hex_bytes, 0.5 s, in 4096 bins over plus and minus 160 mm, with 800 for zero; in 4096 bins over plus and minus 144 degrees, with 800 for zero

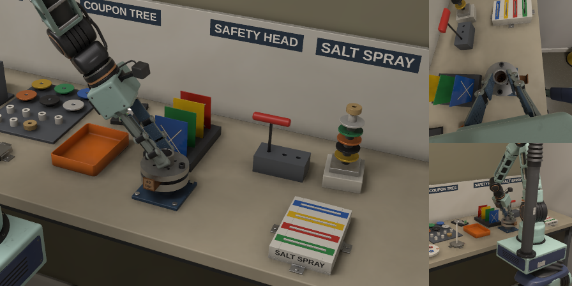R -82 678 1085, 57 82 -6, -11 0 -99, 35. Base. Camera 775, 2 52 86, 100 -3 0

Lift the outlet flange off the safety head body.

82A8087BC803802802FFF800800800
